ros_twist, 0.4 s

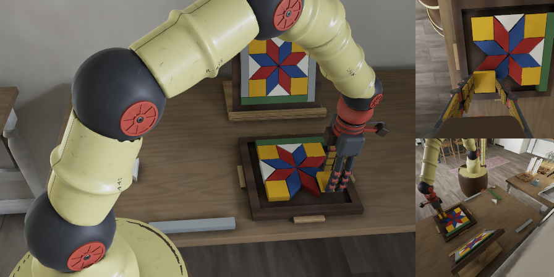R 338 -554 74, 1 1 -100, 100 -2 1, 54. Base. Camera -317 -177 870, 72 -6 -70, -8 -100 0

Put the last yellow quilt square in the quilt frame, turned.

twist: {linear: {x: -0.002, y: -0.010, z: -0.001}, angular: {x: -0.01, y: 0.00, z: 0.03}}
gripper: {position: 0.048}
cmd_vel: {linear: {x: 0.000, y: 0.000}, angular: {z: 0.000}}
